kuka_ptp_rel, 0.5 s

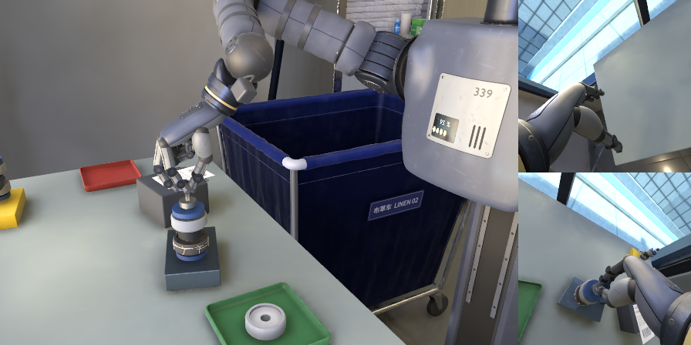R joints 122 42 -119 119 70 -78 101, 524 -190 167, 0 0 -100, 92 -40 0, 0, tips 18 41 122, 23 47 122, 5 63 126, -10 41 57, -22 41 51. L joints 41 63 -5 122 67 -103 31, 465 363 230, 0 0 -100, -100 0 0, 96, tips 15 12 123, 21 -106 124, 4 -106 125, -13 -107 122, -28 -104 102. Torso joints 632. Base. Camera 764 430 465, -48 -79 -39, -85 52 -1

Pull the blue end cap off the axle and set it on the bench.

R: PTP_REL {A1 0.59, A2 0.12, A3 0.51, A4 -0.11, A5 0.81, A6 -0.46, A7 -0.62}
R: SET_thumb({thumb_x -2.2, thumb_y -6.3, thumb_z 4.9})
R: SET_index({index_x 0.2, index_y 0.6, index_z 0.8})
R: SET_middle({middle_x -0.2, middle_y -3.9, middle_z -1.9})
R: SET_ring({ring_x -1.1, ring_y 2.6, ring_z -1.4})
L: PTP_REL {A1 -0.10, A2 0.08, A3 0.16, A4 0.09, A5 0.10, A6 0.00, A7 0.03}
